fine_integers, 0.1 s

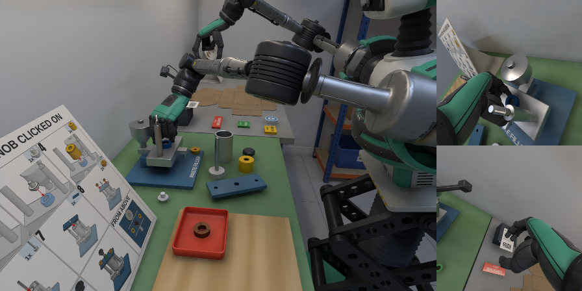R 590 -213 271, 0 0 -100, 100 -5 0, 42, tips 15 18 124, 24 75 125, 6 76 125, -10 40 66, -22 39 59. L 645 66 91, 1 0 -100, -45 -90 -1, 19, tips 14 -23 124, 14 -69 126, 7 -45 62, -10 -43 56, -22 -41 51. Base. Camera 358 685 422, 19 -87 -46, -98 -22 2
58982,-21270,27091,22749,21604,-8,4226,1501,1826,12416,2395,7548,12513,633,7554,12503,-1022,4029,6605,-2156,3879,5943,64498,6567,9065,-30530,7176,-118,1887,1427,-2325,12403,1444,-6938,12611,667,-4486,6233,-1003,-4302,5583,-2185,-4131,5078,0,0,0

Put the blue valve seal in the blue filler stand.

58997,-21266,27099,22755,21593,-37,4212,1493,1802,12407,2409,7585,12542,624,7603,12509,-1032,4085,6558,-2116,3936,5856,64529,6558,9818,-30537,7178,-114,2081,1427,-2125,12403,1444,-7138,12511,665,-4488,6225,-1016,-4328,5570,-2128,-4081,5118,2,3,-1
